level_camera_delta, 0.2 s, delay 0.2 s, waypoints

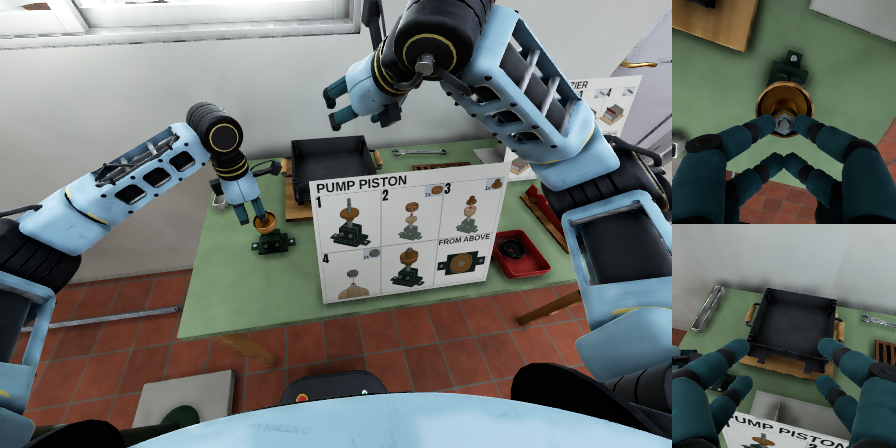R 32 208 402, -26 70 67, 93 0 36, 57, tips 19 -37 131, 19 37 131, -19 37 131, -19 -37 131. L -196 434 351, 0 100 0, 43 0 -90, 12, tips 18 14 131, 19 -14 130, -19 -7 128, -19 7 128. Base. Camera 1378, 0 80 60, 100 0 0

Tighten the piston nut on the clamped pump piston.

R500500500500500500499t500500500i500500500m500500500r500499500 L501500519500622499488t500492497i500510496m500503498r500497498 B500500500
